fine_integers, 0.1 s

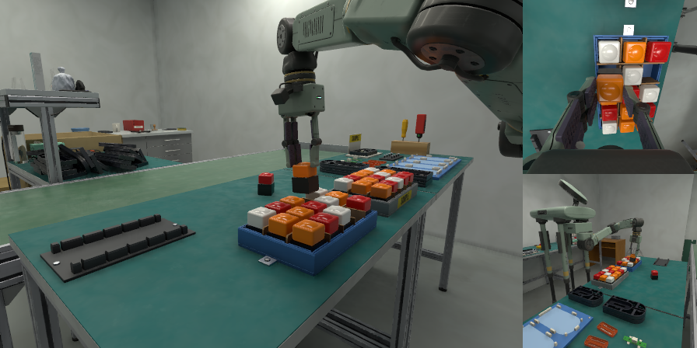R 595 173 143, -10 0 -99, -99 -2 10, 38. Base. Camera 246 697 241, 65 -73 -21, -74 -67 0
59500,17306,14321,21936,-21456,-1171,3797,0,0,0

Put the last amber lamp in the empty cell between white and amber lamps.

59511,17332,12988,21946,-21447,-1113,0,14,13,0
